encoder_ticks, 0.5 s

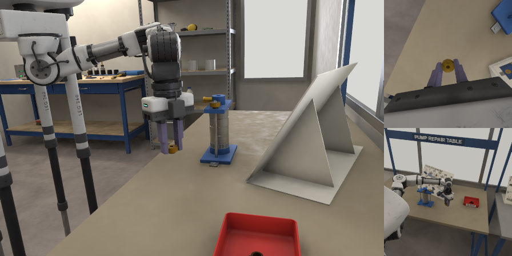R joints -47 104 96 96 -103 -83 -29, 775 -4 106, 1 0 -100, 30 95 0, 28. Torso joints 656. Base. Camera 1200 -474 322, -59 76 -26, 80 60 -5
1509,3226,3141,3138,881,1109,1714,28,656,0,0,2048

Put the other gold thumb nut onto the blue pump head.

1434,3288,3085,3117,807,1051,1247,19,656,0,0,2048
